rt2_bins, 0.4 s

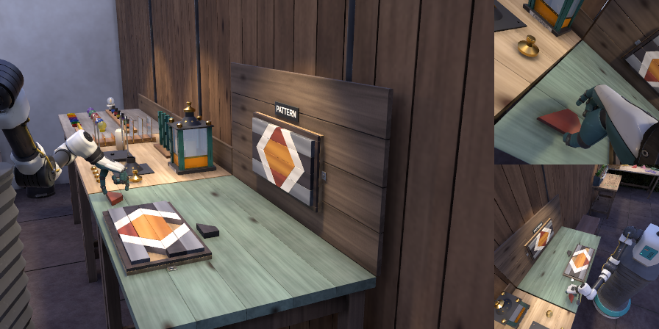R 567 -304 43, 1 -2 -100, 39 -92 2, 42, tips 15 8 124, 15 86 126, 7 43 74, -10 40 66, -22 39 59. Base. Camera -1192 -745 622, 96 -2 -27, -3 -100 -1

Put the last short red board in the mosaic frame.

0 128 128 115 127 129 130 170 128 132 128 128 124 128 128 128 128 128 128 128 128 128 128 128 128 128
